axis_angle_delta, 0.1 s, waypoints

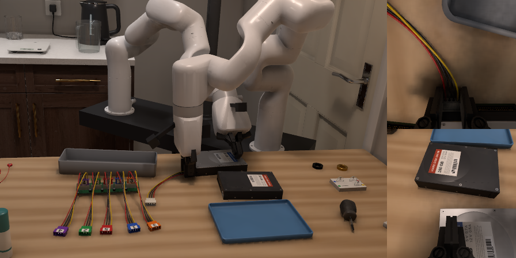R 411 349 53, 54 53 -65, 70 -72 -1, 0. L 536 265 27, -5 5 -100, -71 -70 0, 22. Camera 1440 737 530, -83 -43 -36, -48 88 6

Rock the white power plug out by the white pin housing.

right position: -0.5 -0.3 -2.6; rotation: -0.63 0.74 0.23 2.8
left position: 0.9 -0.9 0.0; rotation: 0.69 0.64 -0.34 0.4; gripper: 0.0
